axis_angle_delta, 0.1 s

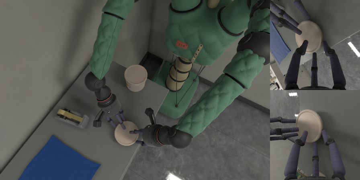R 734 -104 46, 22 52 -83, 65 -71 -27, 47. L 740 -13 45, 14 -55 -83, -93 21 -29, 47. Camera 862 38 824, -35 -20 -91, -50 86 1

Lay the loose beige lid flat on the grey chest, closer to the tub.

right position: -0.1 0.7 -0.1; rotation: 0.67 0.20 0.71 1.4; gripper: 4.4
left position: -0.3 -0.8 -0.2; rotation: -0.64 0.40 -0.66 1.3; gripper: 4.4
